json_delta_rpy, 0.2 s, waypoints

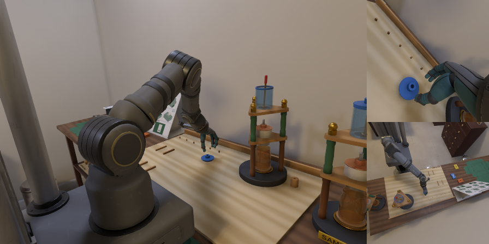R 577 241 74, 0 0 -100, 100 2 0, 45, tips 13 10 105, 17 68 105, 3 68 105. Base. Camera -95 -416 492, 60 74 -30, 76 -65 -8

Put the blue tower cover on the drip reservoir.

{"arm": {"position": {"x": 0.0, "y": 7.7, "z": -18.8}, "grip": 0.46, "thumb": {"thumb_x": 0.0, "thumb_y": 4.4, "thumb_z": 0.0}, "index": {"index_x": 0.0, "index_y": -4.9, "index_z": 0.0}, "middle": {"middle_x": 0.0, "middle_y": -4.9, "middle_z": 0.0}}, "base": {"forward": 0.0, "left": 0.1, "turn_left": 0.0}}
